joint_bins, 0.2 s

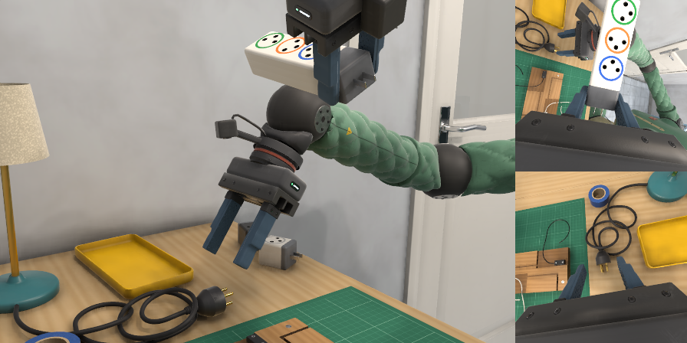R joints 78 -21 -72 79 -113 73 9, 564 589 82, 5 59 -81, 100 -8 0, 56. L joints 53 132 -40 122 -25 69 -10, 398 577 307, 38 -55 -75, -22 -84 50, 46. Torso joints 523. Camera 102 1001 322, 69 -69 -21, -71 -71 1

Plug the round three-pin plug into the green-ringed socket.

127 127 127 127 127 127 128 130 128 128 128 128 128 128 128 83 128
